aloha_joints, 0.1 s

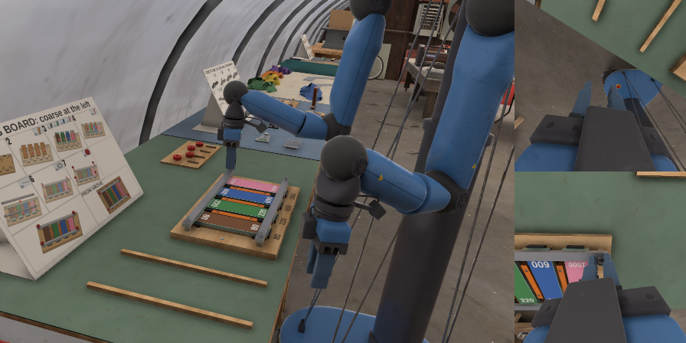R joints 15 0 111 0 -111 4, 417 -307 66, 0 0 -100, -32 -95 0, 15. L joints 14 -3 120 0 -113 -27, 401 297 94, 6 2 -100, -21 -98 -3, 32. Torso joints 709. Base. Camera 713 822 530, -30 -87 -38, -95 29 9
[0.249, -0.056, 2.090, 0.000, -1.973, -0.464, 0.34, 0.265, 0.003, 1.935, -0.002, -1.934, 0.064, 0.16, 0.709, 0.000, 0.000, 0.000]

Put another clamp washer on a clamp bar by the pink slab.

[0.249, -0.056, 2.090, 0.000, -1.973, -0.464, 0.34, 0.265, 0.000, 1.921, -0.002, -1.918, 0.063, 0.00, 0.709, 0.000, 0.000, 0.001]
